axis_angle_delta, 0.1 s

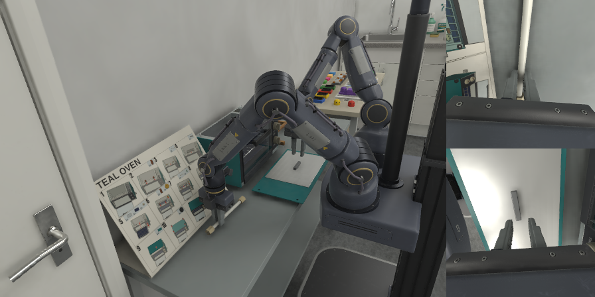R 317 -69 48, 3 1 -100, 100 -6 3, 25. L 431 377 -15, 0 0 -100, -100 8 0, 10. Base. Camera -62 1040 667, 50 -74 -45, -85 -52 -9

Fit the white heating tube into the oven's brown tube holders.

right position: -0.4 1.7 -0.6; rotation: -0.18 0.35 0.92 3.7
left position: 0.0 0.0 0.0; gripper: 0.0
base: 0.0 0.0 0.0
